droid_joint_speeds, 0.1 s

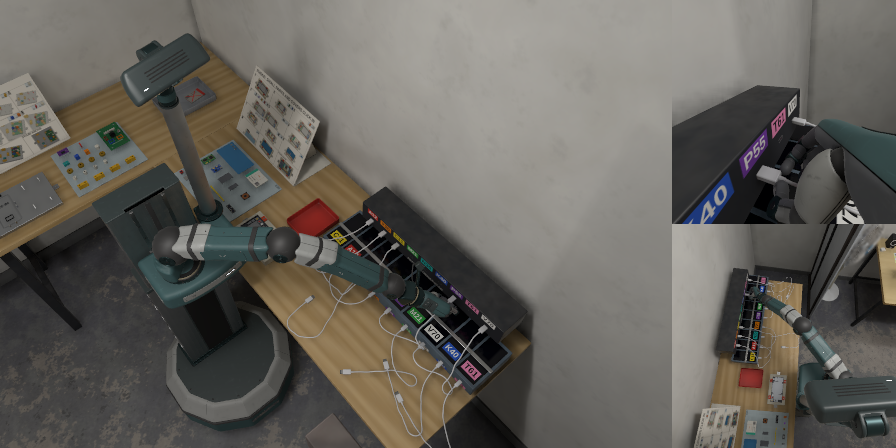R joints -43 73 52 0 56, 639 597 118, -2 68 -74, 100 3 1, 3, tips 16 33 107, 18 58 109, 7 44 63. Torso joints 711. Base. Camera 1052 -145 1703, -46 34 -82, 63 77 -3

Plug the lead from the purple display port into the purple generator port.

[0.02, -0.03, 0.08, -0.05, -0.01, 1.00, -0.023, -0.095, 0.069, -0.021, 0.086, 0.083, 0.000, 0.000, 0.000, 0.000, 0.000, 0.000, 0.00]
